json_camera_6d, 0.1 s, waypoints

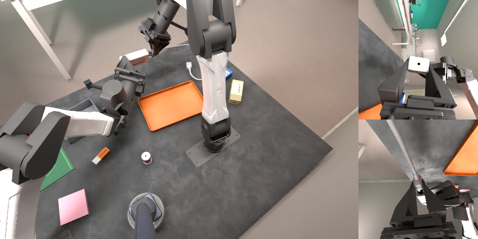R -92 -266 756, -52 58 62, 55 79 -28, 19. L -201 -204 708, 17 -86 47, 22 -44 -87, 45. Camera 630, 0 -52 -85
{"right": {"position": [-0.092, -0.266, 0.756], "rotation": [0.654, -0.192, 0.732, 0.546, 0.789, -0.281], "gripper": 0.019}, "left": {"position": [-0.201, -0.204, 0.708], "rotation": [-0.962, -0.249, -0.114, 0.217, -0.438, -0.873], "gripper": 0.045}}

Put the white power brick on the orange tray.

{"right": {"position": [-0.092, -0.266, 0.756], "rotation": [0.651, -0.198, 0.733, 0.549, 0.789, -0.275], "gripper": 0.009}, "left": {"position": [-0.201, -0.204, 0.708], "rotation": [-0.965, -0.238, -0.107, 0.207, -0.449, -0.870], "gripper": 0.035}}
